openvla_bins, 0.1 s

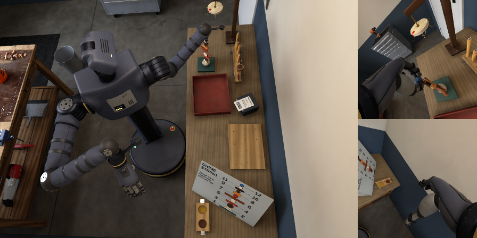R -179 259 1072, 11 38 92, 43 81 -39, 96, tips 15 -12 123, 21 106 124, 4 106 125, -13 107 122, -28 104 102. L 177 -537 1650, 11 38 92, 12 91 -40, 18, tips 15 -31 124, 23 -64 125, 7 -64 125, -10 -40 66, -21 -39 59. Camera 2424, -12 -38 -92

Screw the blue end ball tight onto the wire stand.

128 128 128 128 128 128 255 128 128 128 128 128 128 128 128 128 128 128 128 128 128 128 128 128 127 130 133 142 0 128 127 127 127 129 128 128 129 128 128 128 128 128 128 128
